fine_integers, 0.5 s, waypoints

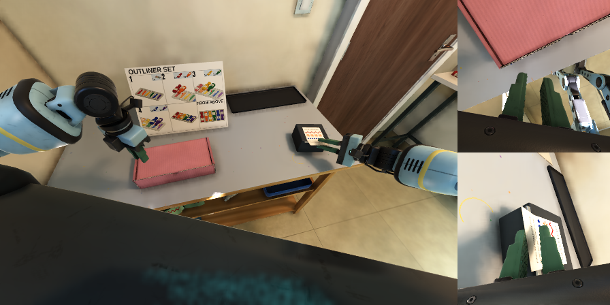R 639 -255 89, 50 79 -36, 47 10 88, 16. L 362 341 191, 1 -1 -100, -22 -97 1, 18. Base. Head 12 51. Camera 121 16 590, 61 13 -78, 21 -98 0
63867,-25466,8913,10972,22408,17048,1561,36195,34102,19074,31156,-3538,96,1839,0,0,0,2131,8957

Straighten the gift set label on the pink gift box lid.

63845,-25471,8933,10969,22400,17049,0,36201,34120,19062,31157,-3536,96,1839,9,4,-2,2112,8949
